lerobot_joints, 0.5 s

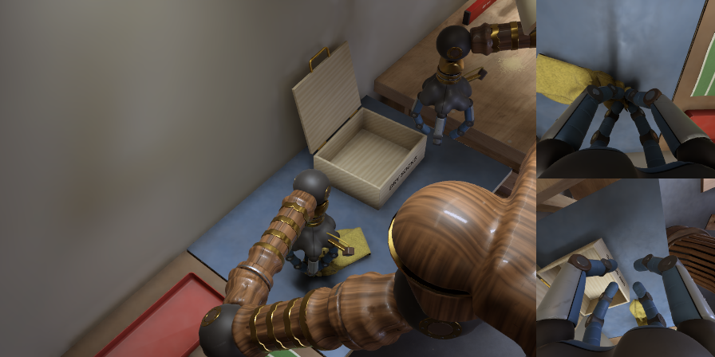R joints 86 77 -110 118 69 -79 -80, 501 -468 200, 0 0 -100, -44 90 0, 48, tips 0 -34 179, 34 0 179, 0 34 179, -34 0 179. L joints 32 50 -102 100 48 -91 31, 536 12 68, 0 6 -100, -74 67 4, 7, tips 0 11 180, 16 0 178, 0 -16 178, -14 -1 180. Torso joints 553. Base. Camera -127 717 1471, 50 -45 -74, -72 -69 -7
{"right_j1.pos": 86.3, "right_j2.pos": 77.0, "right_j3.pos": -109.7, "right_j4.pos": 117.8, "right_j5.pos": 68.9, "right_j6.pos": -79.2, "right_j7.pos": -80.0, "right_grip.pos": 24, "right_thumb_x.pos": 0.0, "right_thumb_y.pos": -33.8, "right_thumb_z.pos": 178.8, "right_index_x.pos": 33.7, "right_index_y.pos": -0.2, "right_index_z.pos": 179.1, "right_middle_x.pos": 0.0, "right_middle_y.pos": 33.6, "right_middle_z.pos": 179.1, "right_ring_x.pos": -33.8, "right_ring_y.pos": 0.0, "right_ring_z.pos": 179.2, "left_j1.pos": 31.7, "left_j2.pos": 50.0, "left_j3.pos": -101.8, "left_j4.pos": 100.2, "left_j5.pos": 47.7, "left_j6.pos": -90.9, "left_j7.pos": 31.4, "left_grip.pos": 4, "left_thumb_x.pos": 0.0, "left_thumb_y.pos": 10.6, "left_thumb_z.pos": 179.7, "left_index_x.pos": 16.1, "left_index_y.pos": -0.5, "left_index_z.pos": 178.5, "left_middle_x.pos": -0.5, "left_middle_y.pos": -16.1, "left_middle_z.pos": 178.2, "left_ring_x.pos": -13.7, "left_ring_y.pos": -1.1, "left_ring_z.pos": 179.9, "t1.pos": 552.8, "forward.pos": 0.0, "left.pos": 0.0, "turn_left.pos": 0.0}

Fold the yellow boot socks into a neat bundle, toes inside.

{"right_j1.pos": 86.3, "right_j2.pos": 77.0, "right_j3.pos": -109.9, "right_j4.pos": 117.9, "right_j5.pos": 68.7, "right_j6.pos": -79.2, "right_j7.pos": -79.9, "right_grip.pos": 24, "right_thumb_x.pos": 0.0, "right_thumb_y.pos": -33.9, "right_thumb_z.pos": 178.7, "right_index_x.pos": 33.4, "right_index_y.pos": -0.2, "right_index_z.pos": 179.1, "right_middle_x.pos": 0.0, "right_middle_y.pos": 33.5, "right_middle_z.pos": 179.1, "right_ring_x.pos": -34.2, "right_ring_y.pos": 0.0, "right_ring_z.pos": 179.2, "left_j1.pos": 9.9, "left_j2.pos": 55.1, "left_j3.pos": -96.9, "left_j4.pos": 89.1, "left_j5.pos": 50.9, "left_j6.pos": -98.8, "left_j7.pos": 31.0, "left_grip.pos": 0, "left_thumb_x.pos": 0.0, "left_thumb_y.pos": -2.1, "left_thumb_z.pos": 172.1, "left_index_x.pos": 0.6, "left_index_y.pos": 0.1, "left_index_z.pos": 169.9, "left_middle_x.pos": -0.1, "left_middle_y.pos": -0.9, "left_middle_z.pos": 169.6, "left_ring_x.pos": 4.6, "left_ring_y.pos": -0.4, "left_ring_z.pos": 169.2, "t1.pos": 554.0, "forward.pos": -0.1, "left.pos": 0.1, "turn_left.pos": 0.0}
